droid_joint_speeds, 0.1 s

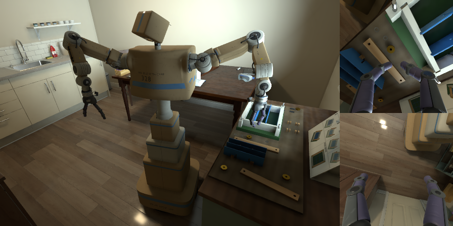R joints -38 136 19 129 -46 10 67, 296 -367 148, 0 0 -100, 0 100 0, 126, tips 0 -74 146, 0 74 147. L joints 38 120 -72 114 -51 9 44, 128 608 118, 3 2 -100, -67 74 -1, 18, tips 0 17 146, 0 -17 147. Torso joints 519. Base. Camera 1099 430 713, -82 -29 -49, -30 95 -6

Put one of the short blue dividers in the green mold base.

[0.00, 0.00, 0.00, 0.00, 0.00, 0.00, 0.00, 0.00, 0.000, 0.000, 0.000, 0.000, 0.000, 0.000, -0.14, -0.69, 0.85, -0.07, -0.76, -0.25, 1.41, 0.86, 0.000, 0.000, 0.000, 0.000, 0.000, 0.000, 0.000, 0.000, 0.000, 0.00]
